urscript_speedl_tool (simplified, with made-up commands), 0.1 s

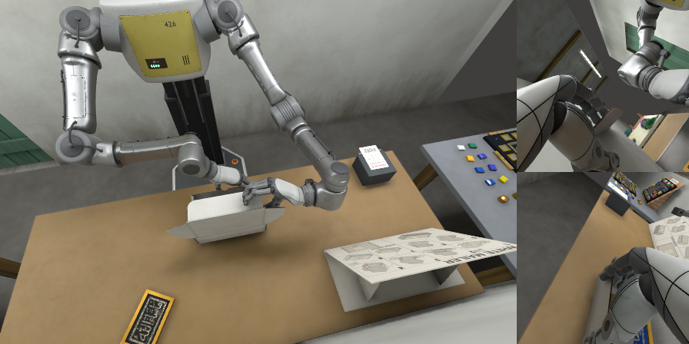R -98 812 466, 0 100 0, 100 0 5, 87, tips 10 -1 134, 25 102 135, 7 102 135, -11 104 131. L -18 661 328, -82 51 -26, 56 80 -22, 51, tips 12 -12 134, 25 -79 134, 7 -79 134, -11 -81 131. Base. Camera 877, 0 83 55, 100 0 0

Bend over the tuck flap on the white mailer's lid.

right: speedl(in_tool([0.005, -0.001, -0.003, 0.00, 0.00, 0.00]), a=5)
right: rq_move(44)
right: set_thumb([0.000, 0.000, 0.000])
right: set_index([0.000, 0.000, 0.000])
right: set_middle([0.000, 0.000, 0.000])
right: set_ring([0.000, 0.000, 0.000])
left: speedl(in_tool([-0.001, 0.032, -0.123, 0.08, 0.05, -0.49]), a=5)
left: rq_move(127)
left: set_thumb([0.000, 0.000, 0.000])
left: set_index([0.000, 0.000, 0.000])
left: set_middle([0.000, 0.022, -0.001])
left: set_ring([0.000, 0.000, 0.000])
set_base([0.000, 0.000, 0.00])
